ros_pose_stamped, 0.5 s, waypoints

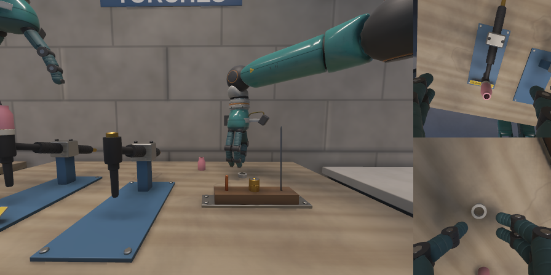R 644 -182 52, 0 -1 -100, -76 65 -1, 38, tips 0 -28 145, 12 27 147, -12 27 147. L 582 314 257, 0 0 -100, 0 -100 0, 126, tips 0 75 145, 12 -74 147, -12 -74 147. Base. Camera 187 -14 162, 98 -15 -9, -15 -99 0
right_pose: {position: {x: 0.6436, y: -0.1824, z: 0.0520}, orientation: {x: 0.418, y: -0.908, z: 0.005, w: 0.005}}
right_gripper: {position: 0.0378}
right_thumb: {thumb_x: 0.0000, thumb_y: -0.0282, thumb_z: 0.1453}
right_index: {index_x: 0.0115, index_y: 0.0267, index_z: 0.1467}
right_middle: {middle_x: -0.0115, middle_y: 0.0267, middle_z: 0.1467}
left_pose: {position: {x: 0.5816, y: 0.3140, z: 0.2574}, orientation: {x: 1.000, y: 0.001, z: 0.000, w: 0.000}}
left_gripper: {position: 0.1261}
left_thumb: {thumb_x: 0.0000, thumb_y: 0.0751, thumb_z: 0.1454}
left_index: {index_x: 0.0115, index_y: -0.0741, index_z: 0.1465}
left_middle: {middle_x: -0.0115, middle_y: -0.0741, middle_z: 0.1465}
base: {forward: 0.0000, left: 0.0000, turn_left: 0.000}

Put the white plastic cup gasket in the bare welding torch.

right_pose: {position: {x: 0.6421, y: -0.1922, z: 0.0232}, orientation: {x: 0.414, y: -0.910, z: 0.005, w: 0.004}}
right_gripper: {position: 0.0304}
right_thumb: {thumb_x: 0.0000, thumb_y: -0.0247, thumb_z: 0.1453}
right_index: {index_x: 0.0115, index_y: 0.0235, index_z: 0.1467}
right_middle: {middle_x: -0.0115, middle_y: 0.0235, middle_z: 0.1467}
left_pose: {position: {x: 0.5818, y: 0.3141, z: 0.2568}, orientation: {x: 1.000, y: 0.001, z: 0.000, w: 0.000}}
